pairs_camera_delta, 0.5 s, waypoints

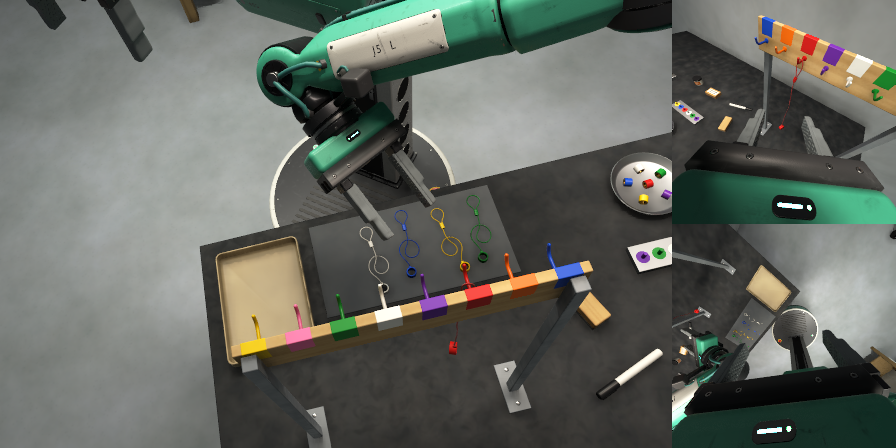R -249 -200 604, 12 46 88, -87 -37 31, 110. L 80 -13 688, 61 79 3, -77 60 -21, 55. Camera 1813, -12 -46 -88

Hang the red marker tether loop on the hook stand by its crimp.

done
